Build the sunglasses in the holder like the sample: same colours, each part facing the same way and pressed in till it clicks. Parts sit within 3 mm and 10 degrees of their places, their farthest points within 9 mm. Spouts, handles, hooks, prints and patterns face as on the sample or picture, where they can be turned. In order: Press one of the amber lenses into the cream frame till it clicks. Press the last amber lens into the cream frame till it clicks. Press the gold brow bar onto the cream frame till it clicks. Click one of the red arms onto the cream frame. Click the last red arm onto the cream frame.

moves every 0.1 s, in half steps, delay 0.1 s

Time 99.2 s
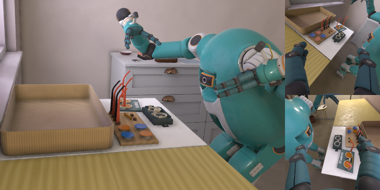C516 R504542598542544421411505455126t500425646i512574647m488574647e516563689 L568550474435546561561483577126t500575645i512426647m488426647e653577461

hold
R500494500 L500494500e486508497
R503478501e500484496 L500480500e463516490
R503460501499500503500e499472491 L502464499499500503500e449508487
R500448500e499460491 L502450499e446494487
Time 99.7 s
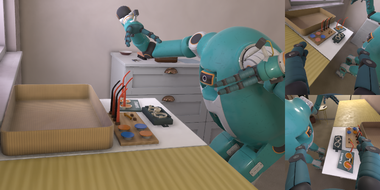C516 R505538598542544421411505455126t500425646i512574647m488574647e516561689 L568546474435546561561483577126t500575645i512426647m488426647e649578460

R500446500e500454493 L501448502e451482486
R500456500e503458493 L500456500e461478492
R500462500e506462494 L500462500e466476496
R500468500e508464495 L500466500e467480500
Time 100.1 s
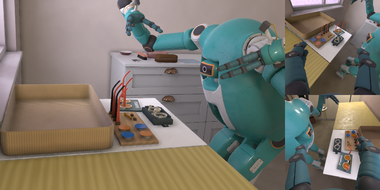C516 R505527598542544421411504455126t500425646i512574647m488574647e516552687 L568536474435545561561484577126t500575645i512426647m488426647e638575457

R497484499501500497500e514474496 L497480499501500497500e469488508
R497500499e509492496 L497498499e477500508
R497506499 Le488504503
L500502500
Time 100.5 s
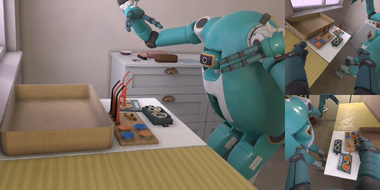C516 R504525598542544421411505455126t500425646i512574647m488574647e519546686 L568533475436546561561483577126t500575645i512426647m488426647e632572458

hold
hold
B498501500
B490507500
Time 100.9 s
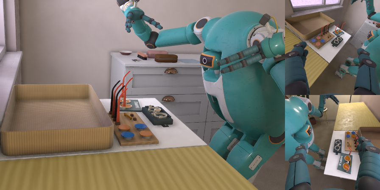C516 R504525598542544421411505455126t500425646i512574647m488574647e518547686 L568532474436546561561483577126t500575645i512426647m488426647e631573458

B478515500
B467522500
B459527500
B456529500
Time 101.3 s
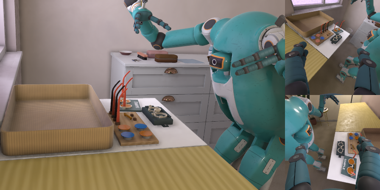C516 R516525593542544421411505455126t500425646i512574647m488574647e528547682 L580532470436546561561483577126t500575645i512426647m488426647e641573454

B458528500
B465524501
B475517501
B487509500
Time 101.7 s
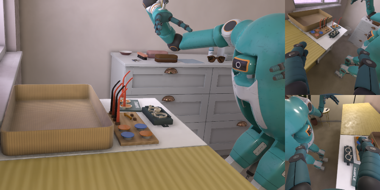C516 R537524585542544421411505455126t500425646i512574647m488574647e548547674 L600532462435546561561483577126t500575645i512426647m488426647e661573447

hold
hold
hold
hold
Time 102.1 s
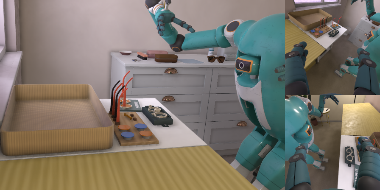C516 R537525585542544421411505455126t500425646i512574647m488574647e552547673 L601532462435546561561483577126t500575645i512426647m488426647e665573445

hold
hold
hold
hold
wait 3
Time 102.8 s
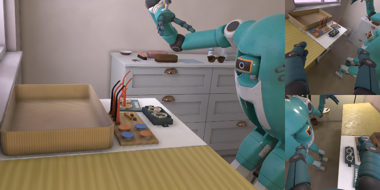C516 R538524585542544421411505455126t500425646i512574647m488574647e552547673 L601532462435546561561483577126t500575645i512426647m488426647e665573445

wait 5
L492502503501498497500t500495500i500505500m500505500e509496499
L484506505500494496500t500488500i500512500m500512500e516492499
L472514511499490491500t500488500i500512500m500512500e513492499
L459518517501486487500t500490500i500511500m500511500
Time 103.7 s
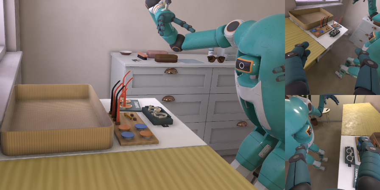C516 R538524585542544421411505455126t500425646i512574647m488574647e552547673 L599533462435548559558481579116t500567646i512434647m488434647e667572445

L445524521501480483500t500493500i500511500m500511500
L434530523499474479500t500495500i500511500m500511500
L427532528500472478500t500495500i500511500m500511500
L426532529502472477500t500494499i500511498m500511498
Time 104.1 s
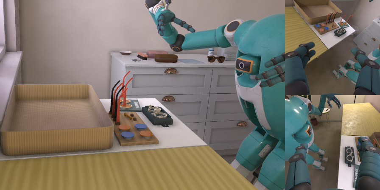C516 R538524585542544421411505455126t500425646i512574647m488574647e552547673 L584541468434558547539473588091t500557646i512449647m488449647e666567442

L423532528499472477500t500492500i500511494m500511494
L423532528499472477500t500492500i500512489m500512489
L424532530500472478500t500491499i500513486m500513486
L422530531500472478500t500491495
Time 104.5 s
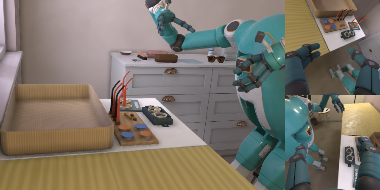C516 R538524585542544421411505455126t500425646i512574647m488574647e552547673 L569547474437569536518468593069t500549646i512463639m488463639e661558435

L421530529500472478500t500491491i500503494m500503494
L425528527500474478500t500491488i500501498m500501498
L437524524500478481500t500489490i500501499m500501499e433400484
L450520518500480486500t500488498i500507498m500507498
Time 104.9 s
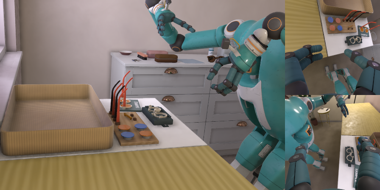C516 R538524585542544421411505455126t500425646i512574647m488574647e552547673 L554555480444579524494467594050t500537635i512469631m488469631e648536428

L456516514501482487500t500501501i500501500m500501500
L454516513501482487500t500501497
L447520517500480486500t500501495
L442526521501480483500t500496498i500503499m500503499
